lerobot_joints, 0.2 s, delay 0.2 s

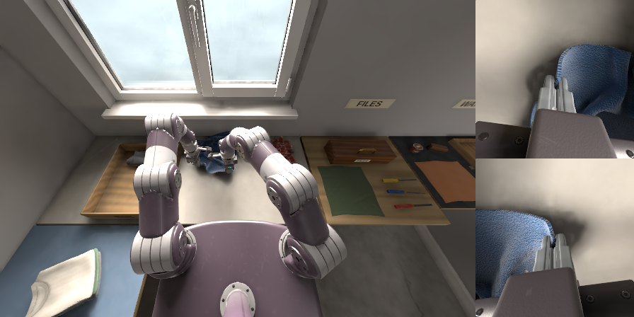R joints -30 54 27 62 0 37 111, 479 49 862, 0 0 -100, -99 -16 0, 5. L joints 6 63 4 84 0 29 74, 525 237 859, 1 0 -100, 99 -17 1, 4. Torso joints 776. Base. Head 0 55. Camera 16 2 1641, 57 0 -82, 0 -100 0
{"right_j1.pos": -29.7, "right_j2.pos": 53.8, "right_j3.pos": 27.3, "right_j4.pos": 62.3, "right_j5.pos": -0.1, "right_j6.pos": 36.6, "right_j7.pos": 110.6, "right_grip.pos": 5, "left_j1.pos": 5.9, "left_j2.pos": 62.6, "left_j3.pos": 3.8, "left_j4.pos": 84.5, "left_j5.pos": 0.3, "left_j6.pos": 28.5, "left_j7.pos": 74.1, "left_grip.pos": 4, "t1.pos": 775.5, "forward.pos": 0.0, "left.pos": 0.0, "turn_left.pos": 0.0, "pan.pos": 0.0, "tilt.pos": 54.9}

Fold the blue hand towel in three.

{"right_j1.pos": -27.1, "right_j2.pos": 43.7, "right_j3.pos": 25.6, "right_j4.pos": 67.0, "right_j5.pos": -0.5, "right_j6.pos": 41.6, "right_j7.pos": 110.8, "right_grip.pos": 7, "left_j1.pos": 5.3, "left_j2.pos": 52.8, "left_j3.pos": 1.8, "left_j4.pos": 88.2, "left_j5.pos": 0.7, "left_j6.pos": 34.4, "left_j7.pos": 76.9, "left_grip.pos": 0, "t1.pos": 775.6, "forward.pos": 0.1, "left.pos": 0.0, "turn_left.pos": 0.0, "pan.pos": 0.0, "tilt.pos": 54.9}
